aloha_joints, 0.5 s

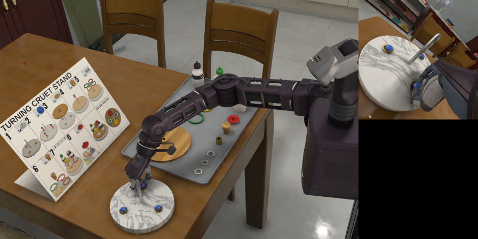R joints 81 21 -92 65 97 -47 -21, 609 1 816, 0 0 -100, 51 86 0, 5, tips 14 26 90, 15 50 91, 6 37 56, -8 35 50, -18 34 45. Torso joints 569. Base. Camera 196 894 1901, 22 -73 -65, -97 -21 -9
[1.417, 0.372, -1.600, 1.137, 1.691, -0.817, -0.361, 0.06, 0.014, 0.026, 0.090, 0.015, 0.050, 0.091, 0.006, 0.037, 0.056, -0.008, 0.035, 0.050, -0.018, 0.034, 0.045, 0.569, 0.000, 0.000, 0.000]

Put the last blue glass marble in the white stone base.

[1.417, 0.372, -1.600, 1.137, 1.691, -0.817, -0.361, 0.15, 0.014, 0.021, 0.091, 0.015, 0.055, 0.091, 0.006, 0.037, 0.057, -0.009, 0.035, 0.050, -0.018, 0.034, 0.045, 0.569, 0.000, 0.000, 0.000]
